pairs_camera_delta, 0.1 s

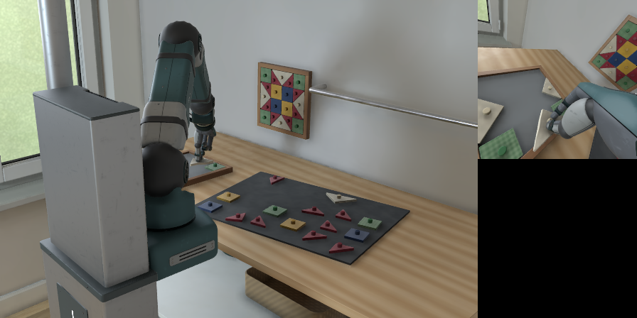R -125 -7 1893, -22 92 33, 38 -23 89, 0, tips 15 35 124, 16 55 125, 7 44 69. Base. Camera 710, 0 -94 -34

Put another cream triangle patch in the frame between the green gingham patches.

position x=-5 y=+4 z=+4 rotation rx=+0.5 ry=-0.3 rz=+0.2 thumb thumb_x=+0 thumb_y=+3 thumb_z=-1 index index_x=+1 index_y=-4 index_z=-1 middle middle_x=+0 middle_y=+0 middle_z=+0 | base forward=+0 left=+0 turn_left=+0.0
